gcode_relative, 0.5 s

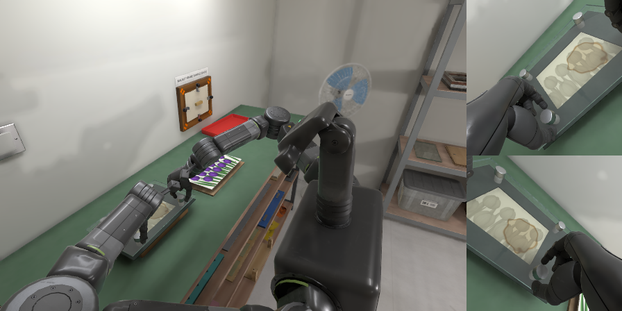R 534 -96 78, 0 1 -100, 100 10 0, 18, tips 15 24 124, 15 70 125, 6 43 74, -10 40 65, -21 39 59. L 532 104 78, -1 1 -100, -98 17 1, 19, tips 15 -23 124, 15 -70 125, 6 -43 73, -10 -40 65, -21 -39 59. Base. Camera 45 434 652, 41 -77 -50, -88 -47 1

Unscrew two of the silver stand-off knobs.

T1 G91 G1 X0.4 Y0.2 Z0.1 A-0.3 B0.0 C-43.9 S18.2
T1 M100 (ring) 0.0 0.1 1.1
T2 G91 G1 X0.0 Y-0.2 Z0.0 A-0.2 B-0.1 C-43.6 S19.0
T2 M100 (middle) 0.3 -0.4 1.1
